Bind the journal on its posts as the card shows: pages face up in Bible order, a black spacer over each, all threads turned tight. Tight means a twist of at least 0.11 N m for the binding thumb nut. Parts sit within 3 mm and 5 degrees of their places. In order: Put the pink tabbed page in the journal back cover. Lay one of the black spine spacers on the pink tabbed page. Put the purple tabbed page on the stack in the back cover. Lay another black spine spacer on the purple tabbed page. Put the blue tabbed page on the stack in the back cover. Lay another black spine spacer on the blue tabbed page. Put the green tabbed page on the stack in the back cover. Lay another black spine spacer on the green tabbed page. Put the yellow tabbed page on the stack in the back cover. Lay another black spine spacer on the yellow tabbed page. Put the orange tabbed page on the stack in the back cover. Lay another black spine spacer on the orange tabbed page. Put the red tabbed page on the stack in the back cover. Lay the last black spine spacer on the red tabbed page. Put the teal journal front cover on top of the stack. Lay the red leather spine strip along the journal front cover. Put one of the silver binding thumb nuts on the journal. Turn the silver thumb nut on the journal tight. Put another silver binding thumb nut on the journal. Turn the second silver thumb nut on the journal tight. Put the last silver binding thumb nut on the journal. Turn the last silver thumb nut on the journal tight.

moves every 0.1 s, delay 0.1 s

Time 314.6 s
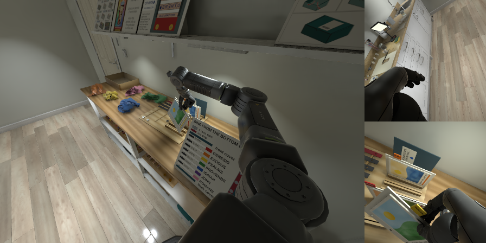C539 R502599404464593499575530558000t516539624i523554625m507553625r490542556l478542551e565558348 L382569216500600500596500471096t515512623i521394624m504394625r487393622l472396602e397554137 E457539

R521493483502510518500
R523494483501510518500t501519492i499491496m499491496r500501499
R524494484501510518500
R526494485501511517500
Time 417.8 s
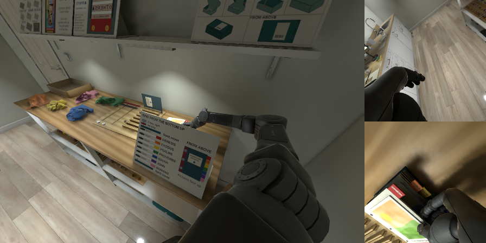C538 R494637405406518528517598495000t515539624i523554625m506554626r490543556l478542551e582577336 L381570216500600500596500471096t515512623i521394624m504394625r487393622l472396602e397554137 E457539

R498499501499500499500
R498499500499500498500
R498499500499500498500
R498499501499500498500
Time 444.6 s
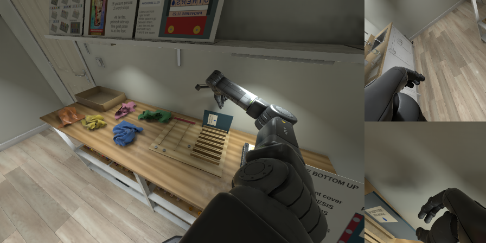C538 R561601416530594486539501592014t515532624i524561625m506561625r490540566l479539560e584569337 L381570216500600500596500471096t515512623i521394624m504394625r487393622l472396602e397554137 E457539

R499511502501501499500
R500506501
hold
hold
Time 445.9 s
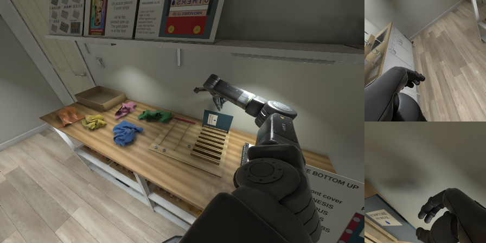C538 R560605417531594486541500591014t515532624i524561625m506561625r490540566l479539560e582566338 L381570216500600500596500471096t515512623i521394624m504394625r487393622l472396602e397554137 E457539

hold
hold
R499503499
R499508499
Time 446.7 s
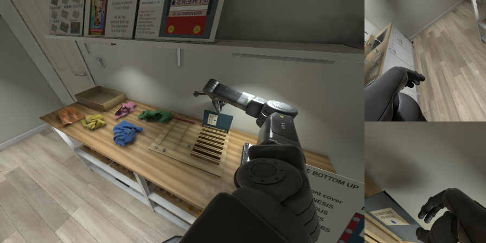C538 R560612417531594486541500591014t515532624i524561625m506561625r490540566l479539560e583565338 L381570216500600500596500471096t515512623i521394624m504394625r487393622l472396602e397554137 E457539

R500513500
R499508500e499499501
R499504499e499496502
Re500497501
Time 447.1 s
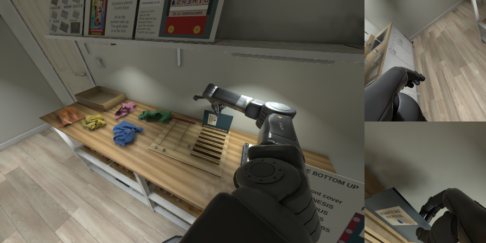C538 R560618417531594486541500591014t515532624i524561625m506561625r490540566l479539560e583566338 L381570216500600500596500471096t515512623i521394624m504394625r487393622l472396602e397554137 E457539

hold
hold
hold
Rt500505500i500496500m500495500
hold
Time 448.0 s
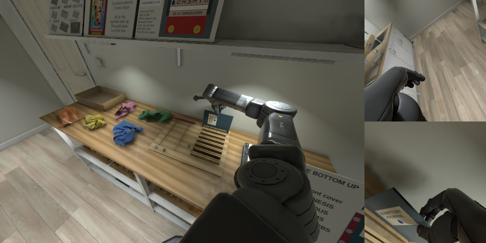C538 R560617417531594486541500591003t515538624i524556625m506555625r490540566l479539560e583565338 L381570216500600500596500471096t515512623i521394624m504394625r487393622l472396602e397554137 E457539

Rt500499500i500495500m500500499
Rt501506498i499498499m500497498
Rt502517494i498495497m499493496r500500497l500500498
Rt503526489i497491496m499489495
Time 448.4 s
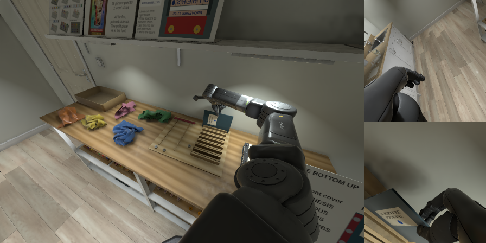C538 R560617417531594486541500591001t515538625i524553626m507554625r490540566l479539560e583565338 L381570216500600500596500471096t515512623i521394624m504394625r487393622l472396602e397554137 E457539

Rt503526488i498489495m499488494r500500497l501500497
Rt503524489r500500497l501501497
Rm498487493r500500497
Ri497489495r500500497l501500498
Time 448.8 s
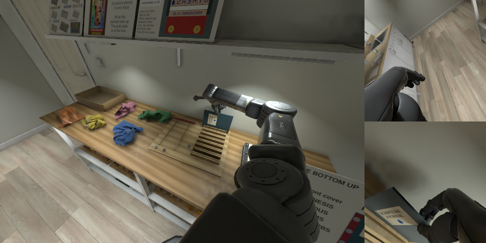C538 R560617417531594486541500591000t516540624i524553625m508553625r490540562l479540556e583565338 L381570216500600500596500471096t515512623i521394624m504394625r487393622l472396602e397554137 E457539

Rr500500497l500500498
R499498500
R499492500r500501497l500500498
R499484500500501500500
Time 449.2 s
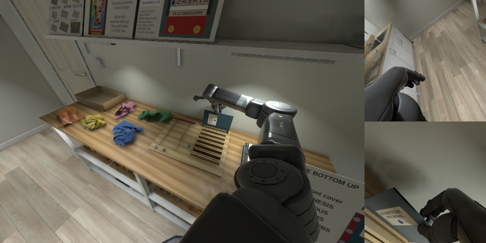C538 R560617417531594486541500591000t515540624i524553625m504553625r490540559l479540554e583565338 L381570216500600500596500471096t515512623i521394624m504394625r487393622l472396602e397554137 E457539

R499475499499502502500l500501498
R499470499499504504500
R499475498498506506500r499501499
R498485498498507508500
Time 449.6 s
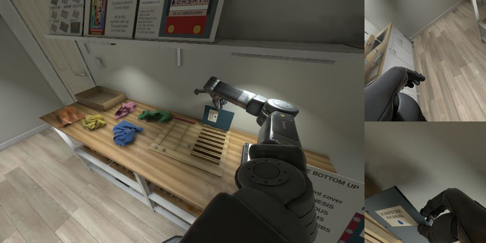C538 R560608417527595485544502590000t515540624i524553625m504553625r490541557l478541552e583564338 L381570216500600500596500471096t515512623i521394624m504394625r487393622l472396602e397554137 E457539

R497494497497509511500
R497498496497512514500t503524489m501488494r500502499l500501499
R496501495497513515500
R496501493497513515500
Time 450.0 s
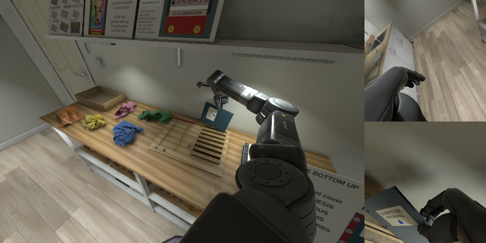C538 R558606415508597478555514582000t515540624i524554625m506553625r490542556l478542551e582563338 L381570216500600500596500471096t515512623i521394624m504394625r487393622l472396602e397554137 E457539

R495501492496513515500
R495500491496513515500
R493501490496513515500
R493501489497513515500
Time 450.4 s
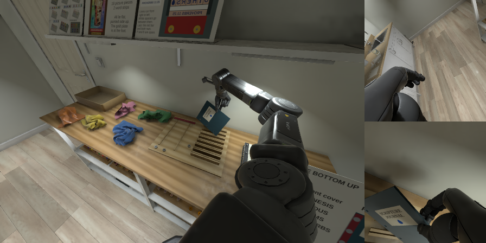C538 R556607412484595474564530570000t515540624i524554625m507553625r490543556l478542551e584562337 L381570216500600500596500471096t515512623i521394624m504394625r487393622l472396602e397554137 E457539

R492501488497513516500
R492500487497513516500
R491499486496513515500
R492499486496513515500
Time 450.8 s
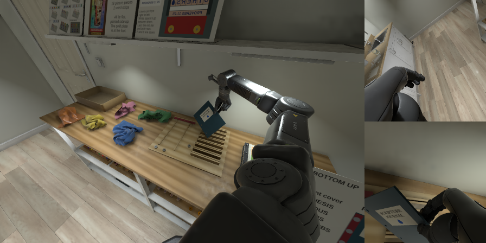C538 R551607407459588476567547557000t515540624i524554625m507553625r490543556l478542551e589560334 L381570216500600500596500471096t515512623i521394624m504394625r487393622l472396602e397554137 E457539

R492500487497512515500
R492499488497513516500
R492499488496513516500
R493498488496513515500
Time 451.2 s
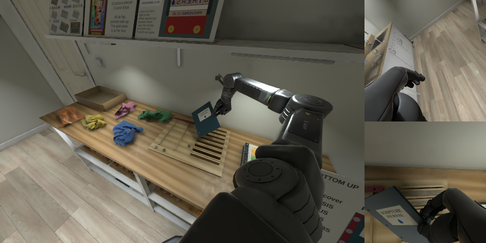C538 R547607401435574482564566540000t515540624i524554625m507553625r490543556l478542551e596553328 L381570216500600500596500471096t515512623i521394624m504394625r487393622l472396602e397554137 E457539

R493498488497513515500
R493497488497512514500
R492496488497510513500
R491495488498508511500
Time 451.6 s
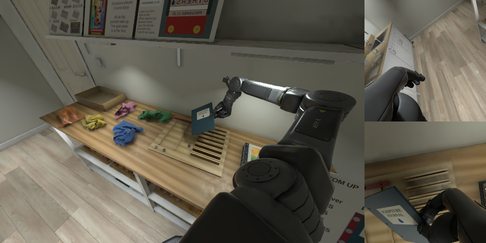C538 R544606398421560491556578528000t515540624i524554625m507553625r490543556l478542551e599549323 L381570216500600500596500471096t515512623i521394624m504394625r487393622l472396602e397554137 E457539

R491495489498506507500
R492495491499503503500
R495496495
R497498498
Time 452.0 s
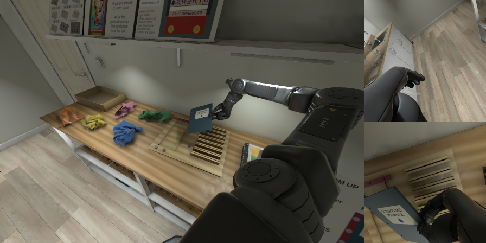C538 R541604394416553495551583523000t515540624i524554625m507553625r490543556l478542551e602545319 L381570216500600500596500471096t515512623i521394624m504394625r487393622l472396602e397554137 E457539

hold
hold
hold
R499499500500500501500 B499499500
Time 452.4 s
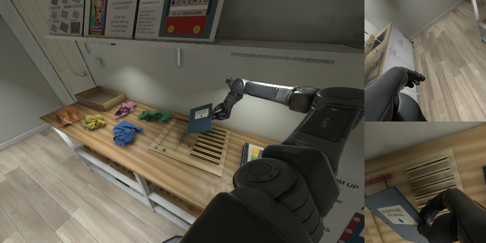C538 R541604393416553495551583523000t515540624i524554625m507553625r490543556l478542551e602545319 L381570216500600500596500471096t515512623i521394624m504394625r487393622l472396602e397554137 E457539

B494498500
B488496500
R501499499 B482494500
B476491500
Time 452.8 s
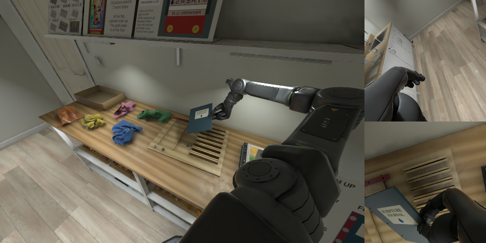C539 R541604393415553495551583523000t515540624i524554625m507553625r490543556l478542551e602544319 L382570216500600500596500471096t515512623i521394624m504394625r487393622l472396602e397554137 E457539

B470489500
B465487500
Rt501524489i497488495 B460485500
B456484500
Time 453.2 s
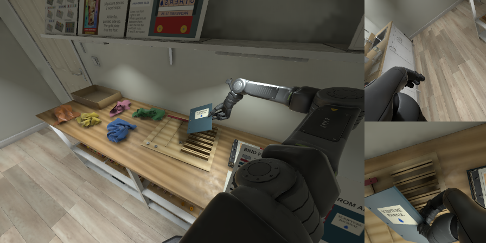C538 R541604393415553495551583523000t515540624i524554625m507553625r490543556l478542551e600545320 L382570216500600500596500471096t515512623i521394624m504394625r487393622l472396602e395554138 E457539

B451482500
B448481500
B445480501
B443479501
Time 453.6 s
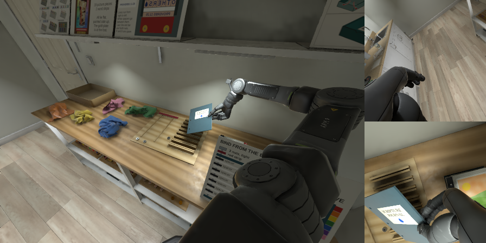C538 R541604393415553495550583523000t515540624i524554625m507553625r490543556l478542551e600545320 L382570216500600500596500471096t515512623i521394624m504394625r487393622l472396602e394554138 E457539

B441478500
B440478500
B440478500
B439478500
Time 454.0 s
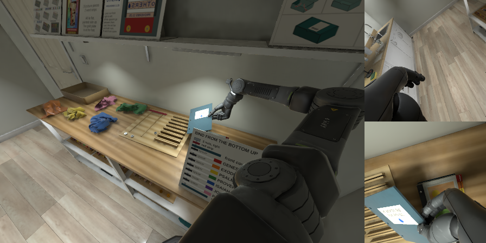C538 R541604393415553495550583523000t515540624i524554625m507553625r490543556l478542551e602545319 L381570216500600500596500471096t515512623i521394624m504394625r487393622l472396602e397554137 E457539

B440478500
B442479500
B444480500
B446481500
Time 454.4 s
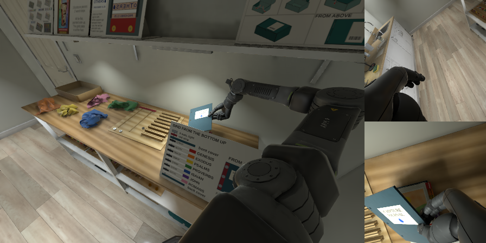C538 R541604393415553495550583523000t515540624i524554625m507553625r490543556l478542551e602545319 L381570216500600500596500471096t515512623i521394624m504394625r487393622l472396602e396554137 E457539

B450481500
B453482500
B458485500
B462487500
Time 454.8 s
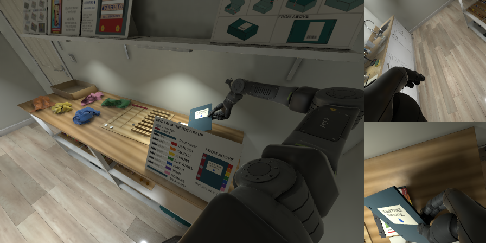C538 R541604394415553495550583523000t515540624i524554625m507553625r490543556l478542551e599545321 L381570216500600500596500471096t515512623i521394624m504394625r487393622l472396602e394554139 E457539

B468488501
B473490501
B479492500
B485494499
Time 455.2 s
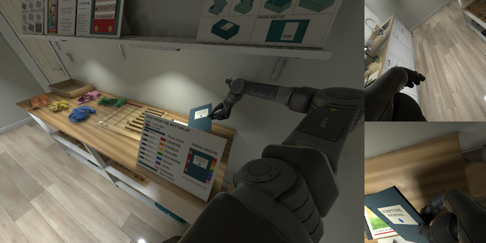C538 R540604394415553495550583523000t515540624i524554625m507553625r490543556l478542551e600545320 L381570216500600500596500471096t515512623i521394624m504394625r487393622l472396602e395554138 E457539

B491497500
hold
hold
hold
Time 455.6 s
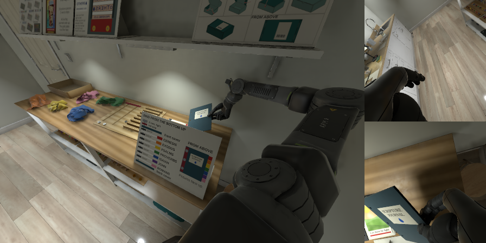C538 R540604394415553495550583523000t515540624i524554625m507553625r490543556l478542551e601545320 L381570216500600500596500471096t515512623i521394624m504394625r487393622l472396602e396554138 E457539

hold
hold
hold
hold
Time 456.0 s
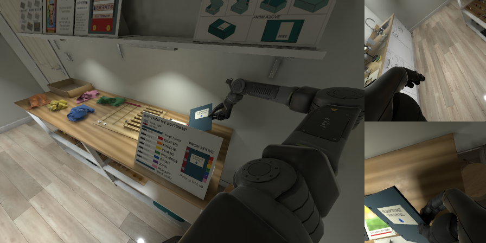C538 R541604393415553495550583523000t515540624i524554625m507553625r490543556l478542551e602545319 L382570216500600500596500471096t515512623i521394624m504394625r487393622l472396602e397554137 E457539

hold
hold
R492500502
R486502504498502501500
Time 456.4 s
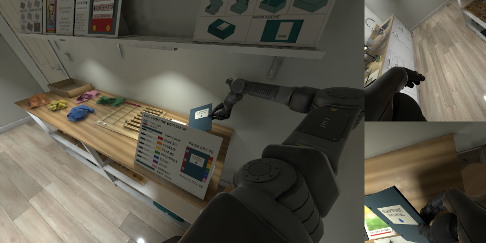C538 R541604393415553495550583523000t515540624i524554625m507553625r490543556l478542551e602545319 L381570216500600500596500471096t515512623i521394624m504394625r487393622l472396602e397554137 E457539

R480509508495505504500
R477517512492509506500
R473523515490511508500t500523490m498489494
R470525515488513509500
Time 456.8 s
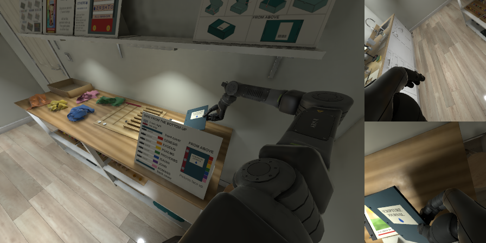C538 R533609397412547498547588512000t515540624i524554625m507553625r490543556l478542551e599549324 L381570216500600500596500471096t515512623i521394624m504394625r487393622l472396602e397554137 E457539

R469523507487513509500
R468519498488511509500
R470517495491508507500
R473517497494505505500
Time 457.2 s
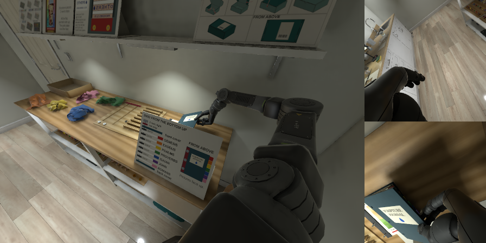C539 R521617399407536506536593490000t514540624i523554625m505553625r490543556l478542551e593558330 L381570216500600500596500471096t515512623i521394624m504394625r487393622l472396602e397554137 E457539

R480514501497503502500
R488510503499501501500
R494505502
R498501501500500500500
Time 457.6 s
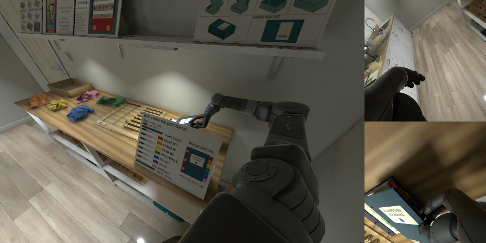C538 R514623400406534508532593484000t514540624i523554625m505553625r490543556l478542551e589563333 L381570216500600500596500471096t515512623i521394624m504394625r487393622l472396602e397554137 E457539

hold
hold
hold
R493499501501500501500
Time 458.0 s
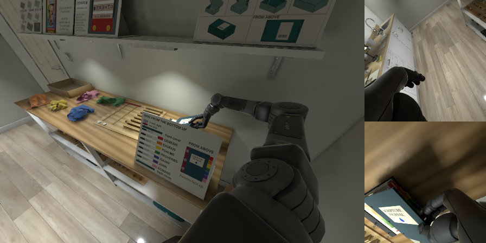C538 R514623400406534508532593484000t514540624i523554625m505553625r490543556l478542551e589563334 L381570216500600500596500471096t515512623i521394624m504394625r487393622l472396602e397554137 E457539

R486501504503500503500
R475504507505501506500
R470508510507501509500
R471513510507501511500
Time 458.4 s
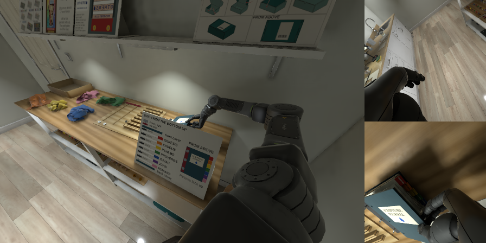C538 R507624402405528510527596489000t514540624i523554625m505553625r490543556l478542551e587565335 L381570216500600500596500471096t515512623i521394624m504394625r487393622l472396602e397554137 E457539

R479517509506501510500
R487517506504500508500
R493515503503500506500
R497512501
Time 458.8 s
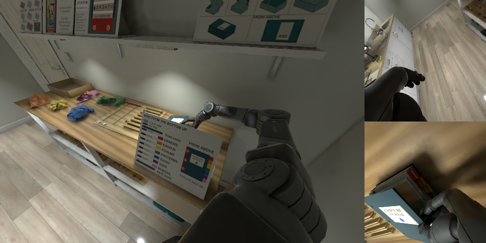C538 R499630405402515511514599496000t514540624i523554625m505553625r490543556l478542551e583572337 L382570216500600500596500471096t515512623i521394624m504394625r487393622l472396602e397554137 E457539

R499509500
R499506500
R499505500
R498503501m500490495
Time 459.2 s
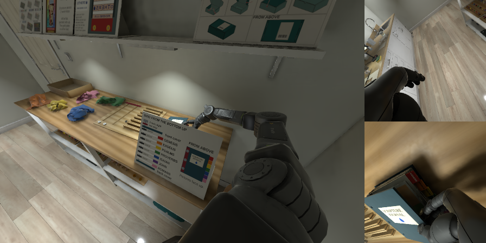C538 R499634405402513512513599497000t514540624i523554625m505553625r490543556l478542551e581575337 L381570216500600500596500471096t515512623i521394624m504394625r487393622l472396602e397554137 E457539

R497501501
R497500501
R497501501
R498502501
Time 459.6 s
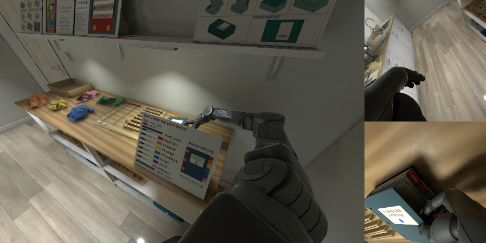C538 R498635406402513512513599497000t514540624i523554625m505553625r490543556l478542551e581576337 L381570216500600500596500471096t515512623i521394624m504394625r487393622l472396602e397554137 E457539

R499502500
R500503500
R500503500
hold
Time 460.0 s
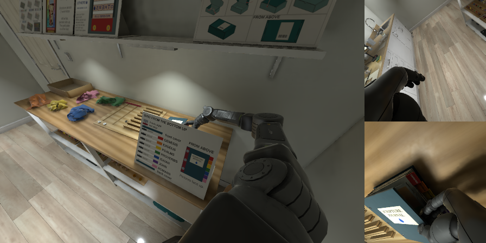C538 R498636406402513512513599497000t514540624i523553625m505553625r490543556l478542551e580577337 L381570216500600500596500471096t515512623i521394624m504394625r487393622l472396602e397554137 E457539

hold
hold
hold
hold
R500499499
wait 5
R500499499500500499500
hold
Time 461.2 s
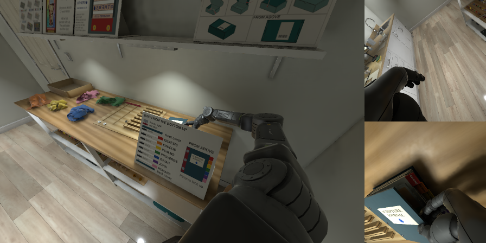C538 R498636406402513512513599496000t514540624i523554625m505553625r490543556l478542551e580577337 L381570216500600500596500471096t515512623i521394624m504394625r487393622l472396602e397554137 E457539

R500499499499500498500
hold
R500499500t500524489i497488494m500490495
R500499501500500499500
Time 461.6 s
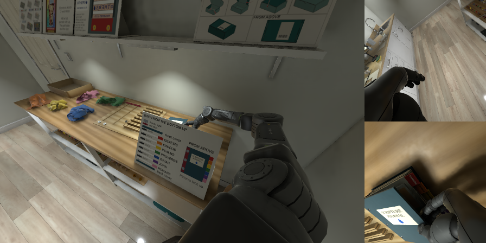C538 R498637406402515512515599495000t514540624i523553625m505553625r490543556l478542551e580576338 L382570216500600500596500471096t515512623i521394624m504394625r487393622l472396602e397554137 E457539

R499499501
R498499500
R498499499
R499499498
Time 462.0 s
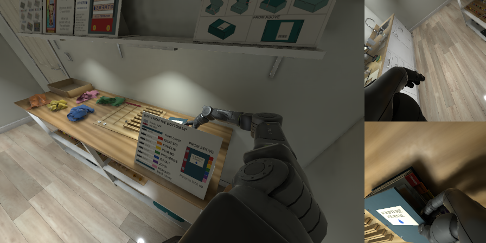C538 R498637406402516512516599495000t514540624i522554625m506553625r490543556l478542551e579577338 L381570216500600500596500471096t515512623i521394624m504394625r487393622l472396602e397554137 E457539

hold
R501499499
R501499500
R500498501499500499500
R500497501499500498500
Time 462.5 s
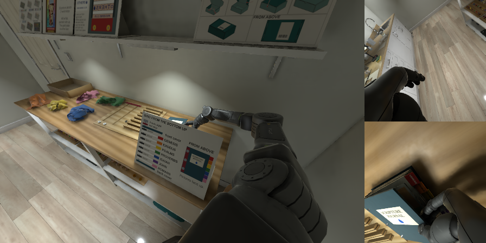C538 R498637406402516512516599495000t514540624i522553624m506553625r490543556l478542551e580576338 L382570216500600500596500471096t515512623i521394624m504394625r487393622l472396602e397554137 E457539

R499497501499501497500
R499498500
hold
hold
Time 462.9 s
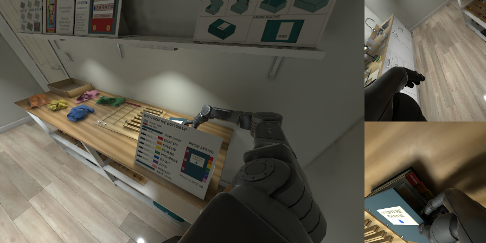C538 R497636406403519512519598494000t514540624i522554625m506553625r490543556l478542551e579576338 L381570216500600500596500471096t515512623i521394624m504394625r487393622l472396602e397554137 E457539

R500499499499500498500t500512496i499494498m500495498
R500499499497500496500t501500500i500499500m500499500
R500500499495500491500t500499500i500501500m500501500
R500501500493500487500t500499500i500502500m500501500
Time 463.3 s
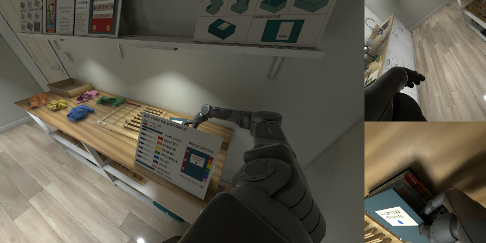C538 R498636406403523512522597491001t514538625i522554625m506554626r490543556l478542551e579575339 L381570216500600500596500471096t515512623i521394624m504394625r487393622l472396602e397554137 E457539

R500501500492500484500t499499499m500502499
R501501499492500482500t499498499i500503499m500502499
R502500499491500481500t500495500i500506500m500506499r500498504l500499503
R502500499491500482500i501505500m500507499r500499504e477496511
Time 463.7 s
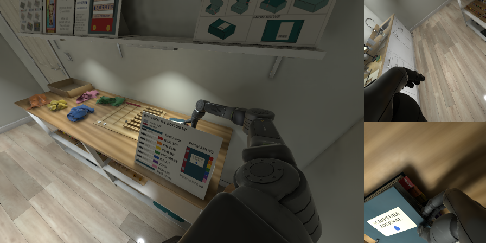C538 R499638405411546508544588481006t514537624i522557624m507557625r490543556l478542551e573575342 L381570216500600500596500471096t515512623i521394624m504394625r487393622l472396602e397554137 E457539

R505501497492500484500i501503501r500498507l501498506
R509500495494500487500t501497501i501503501m499505500l500499503
R516492492496499491500t501492500i500507500m499507500r500500504l500500503
R518483491498498495500i500508500m500505501r500500502l500500502
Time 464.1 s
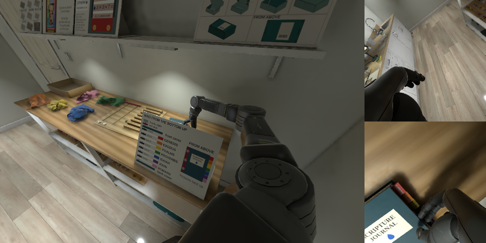C538 R502639404423563502560575473017t514532625i524563625m506565625r490541563l478540556e566573345 L382570216500600500596500471096t515512623i521394624m504394625r487393622l472396602e397554137 E457539

R515481493501496496500i500505500r500500502
R507483498503494495500
R499488504504490493500m500499500r500500502l501500501
R493492509505487492500r500499501
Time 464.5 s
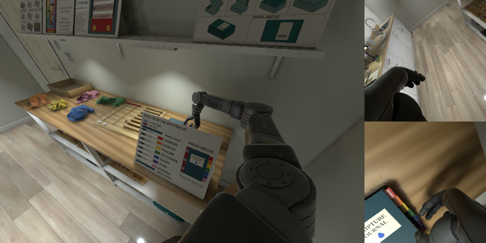C538 R507632402427569499567571478029t515525624i523569625m506569626r490541565l478540558e570570345 L381570216500600500596500471096t515512623i521394624m504394625r487393622l472396602e397554137 E457539

R490491512507485491500
R490488514508484490500l500499501
R491487512508484489500
R492488510507485490500
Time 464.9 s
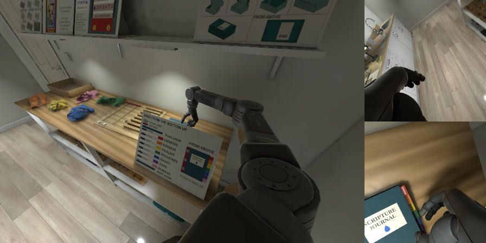C538 R505629406438578491578562500028t515525624i523569625m506568625r490540566l479539559e563569347 L382570216500600500596500471096t515512623i521394624m504394625r487393622l472396602e397554137 E457539

R494489508506487491500
R495490507505490493500
R497490506503494496500
R498490504502497498500
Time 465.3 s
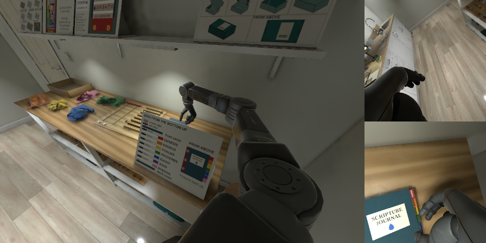C538 R503625410449585488583552518028t515525624i523569625m506568625r490540566l478539559e556567350 L382570216500600500596500471096t515512623i521394624m504394625r487393622l472396602e397554137 E457539

R499493502
hold
hold
hold
B506502501
